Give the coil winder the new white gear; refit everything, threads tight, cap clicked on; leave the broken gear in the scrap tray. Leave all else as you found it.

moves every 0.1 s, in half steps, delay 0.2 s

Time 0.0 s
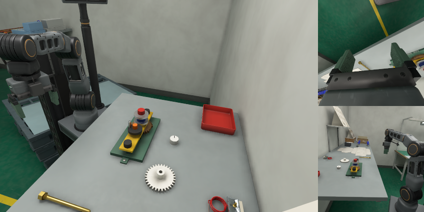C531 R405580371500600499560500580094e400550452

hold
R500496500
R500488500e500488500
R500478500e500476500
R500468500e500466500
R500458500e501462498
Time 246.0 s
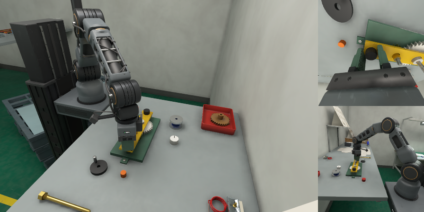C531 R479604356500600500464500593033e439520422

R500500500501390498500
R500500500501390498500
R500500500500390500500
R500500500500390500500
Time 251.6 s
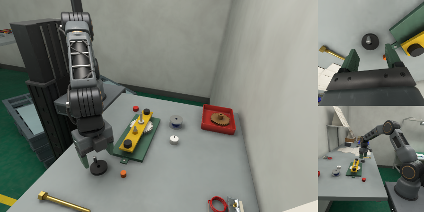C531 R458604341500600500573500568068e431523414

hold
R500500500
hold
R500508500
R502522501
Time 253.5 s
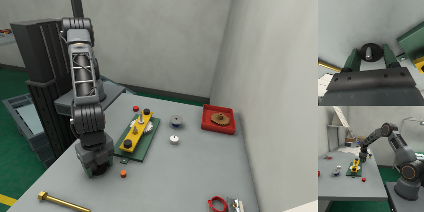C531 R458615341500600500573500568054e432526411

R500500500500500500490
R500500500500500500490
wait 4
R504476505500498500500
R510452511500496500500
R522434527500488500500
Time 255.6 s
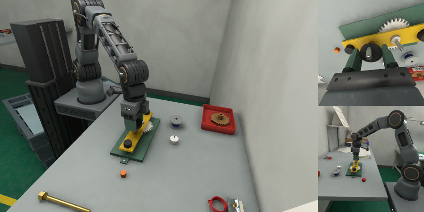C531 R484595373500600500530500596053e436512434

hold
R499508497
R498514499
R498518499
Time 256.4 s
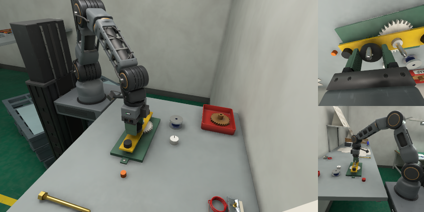C531 R484600373500600500530500595053e437513433

hold
hold
R500502500500500500511
hold
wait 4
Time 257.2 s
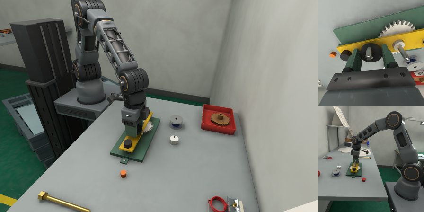C531 R484601373500600500530500595056e438513432

hold
hold
R500460500
R500426493500500500468
R494434466
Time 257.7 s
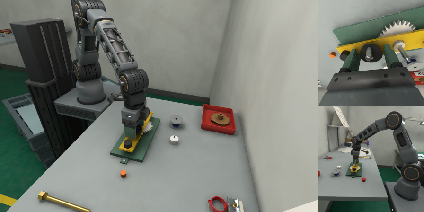C531 R484601373500600500530500595064e437513433

R492466435500498500500
R491500413
R489524405500498500500
R487538404500496500500
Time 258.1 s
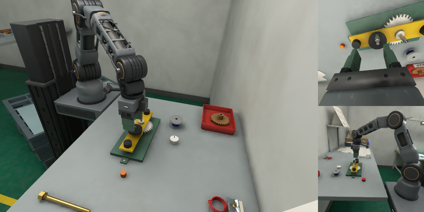C531 R483589366500600500529500596055e436513431

R489546405
R490556418497498501500
R492566430497498501500
R493562456
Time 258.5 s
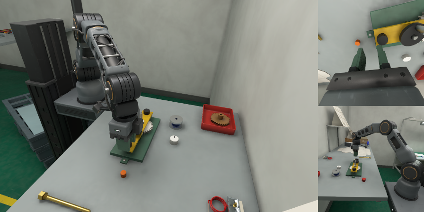C531 R480597343500600501527499596032e441528413

R498550480
R500528493
hold
hold
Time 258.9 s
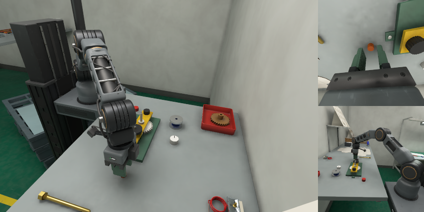C531 R479609335500600500526500596032e442536407

hold
R501512503
R501522503
R499524502
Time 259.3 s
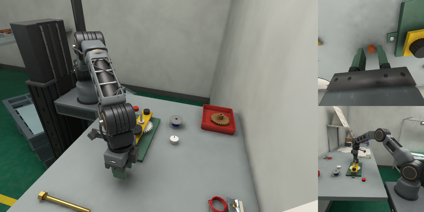C531 R479610335500600500526500596032e442536407

R500520500
R500512500
hold
hold
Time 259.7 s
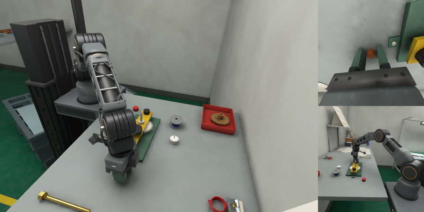C531 R479615335500600500527500596032e443537406

R500498500500500500468
hold
hold
hold
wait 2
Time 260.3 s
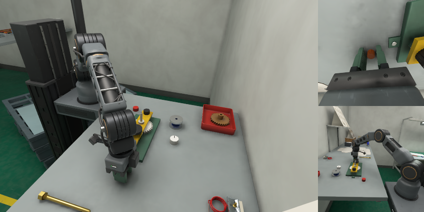C531 R479615335500600500527500596019e443537406

hold
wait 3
R500476507
R502450517
R506434541
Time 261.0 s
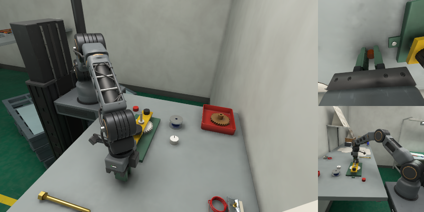C531 R479614335500600500527500596017e442536407

R509430563
R511432581
R511440588
R512448590
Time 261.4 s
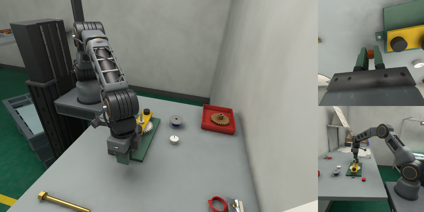C531 R480600346500600499527501596017e440523418

R512458593
R511482588
R509506575
R507526544
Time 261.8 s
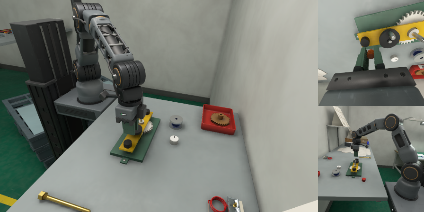C531 R482590363500600499526501596017e437514429

R504532514
R500522500
hold
hold
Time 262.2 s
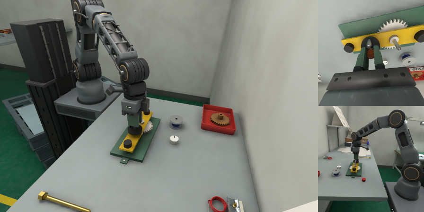C531 R484595373500600500527500596017e436512434

hold
R500506500
R500512500
R500516500
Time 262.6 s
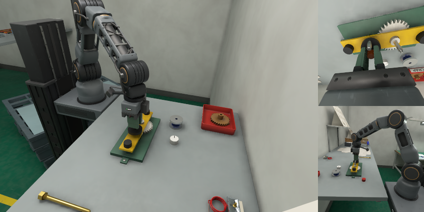C531 R484595373500600500527500596017e436512434

R500514500
R500508500
hold
hold
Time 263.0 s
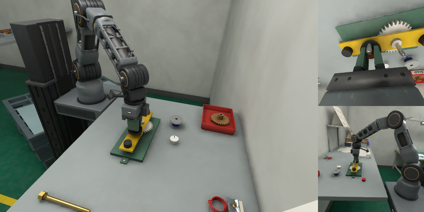C531 R484598373500600500527500596017e437512433

R500508500
R500516500
R500522500
R500526500
R500526500
hold
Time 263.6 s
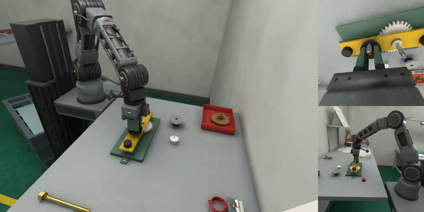C531 R484598373501600499527501596017e437512433

hold
R500518500
R500512500
R500504500
R500498500
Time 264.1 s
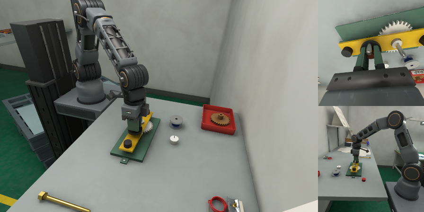C531 R484598373500600499527500596017e437513433

R500496500
hold
hold
R500496500500498500511
hold
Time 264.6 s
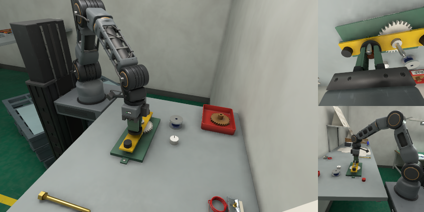C531 R484598373500600500527500596017e437512433

hold
hold
hold
hold
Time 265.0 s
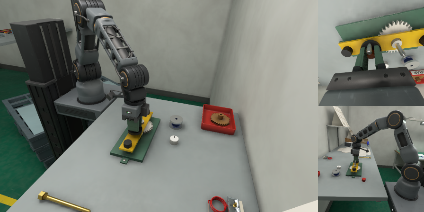C531 R484598373500600499526501597028e437512434

hold
hold
R500476500
R503452502500498500540
R521450515500490500540
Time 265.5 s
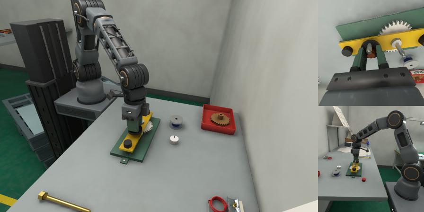C531 R484596373500600500526500597028e436512434

R544466528502478501540
R557490538502470501540
R560510540500466500537
R562520541500466500500
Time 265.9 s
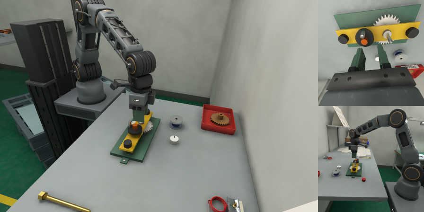C531 R492588379500600500512500599043e438511437

R563522542501466498500
R562522541501466498500
R562524541500466500500
R562526541500466500500
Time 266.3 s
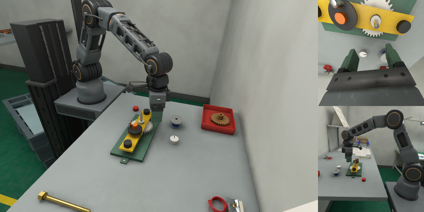C531 R505593388500600500485500599071e445514438

R562526541501468498500
R560524540501468498500
R557526538500468500500
R539532528500478500500
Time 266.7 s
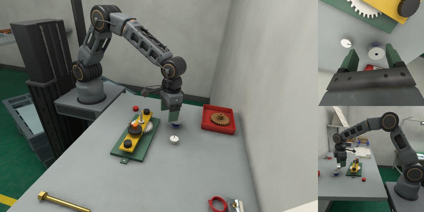C531 R519598397500600500461500592071e453518439

R521534515500488500500
R509522505
hold
hold
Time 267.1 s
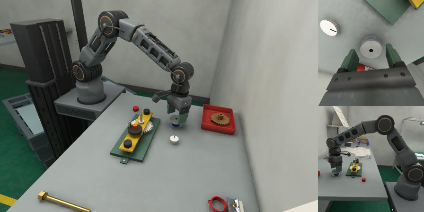C531 R525604401499600500450500587071e458522439

hold
R500516500
R499530502
R499536502
R499536502
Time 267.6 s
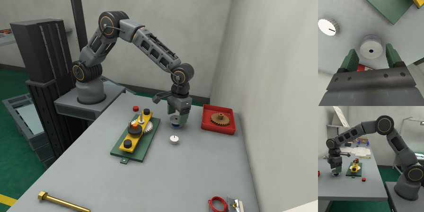C531 R525607401500600500450500587071e459523438

R500530500
R500524500
hold
R498504499
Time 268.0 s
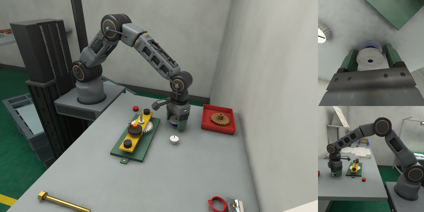C531 R525614401500600500450500587071e461525437

R500500500501500498460
R500500500500500500460
R500500500500500500460
R500500500500500500460
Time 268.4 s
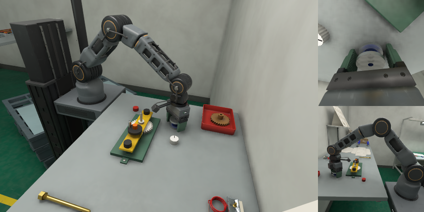C531 R525615401500600500450500587070e461525437

R500500500500500500460
R500500500500500500490
R500500500500500500490
R500500500500500500490
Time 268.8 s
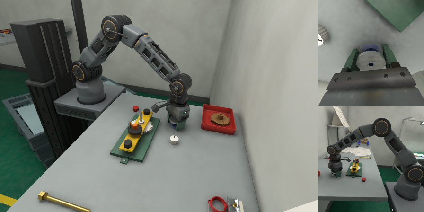C531 R525615401500600500450500587057e461525437

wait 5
R497474498500498500500
R489448496500492500500
R467436490500480500500
R449442484500470500500
R442448480500464500500
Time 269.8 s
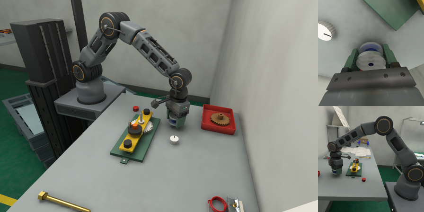C531 R522606400500600500444500583057e456520439

R439452481502462501500
R438456480502462501500
R438458480500464500500
R438460482500464500500
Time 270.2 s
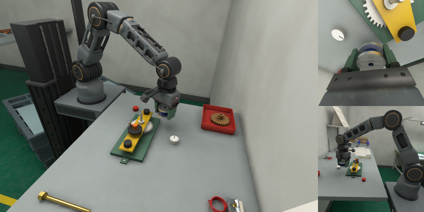C531 R508596395500600500423500564057e445513441

R439462481499462502500
R439472481499462502500
R443482483500466500500
R457502486500474500500
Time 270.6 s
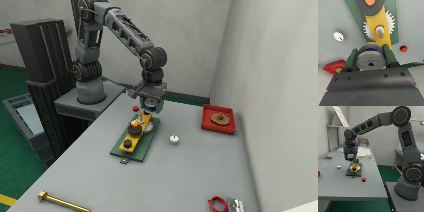C531 R495588391500600500408500539057e436508444

R475518492502484501500
R489516496502492501500
hold
hold
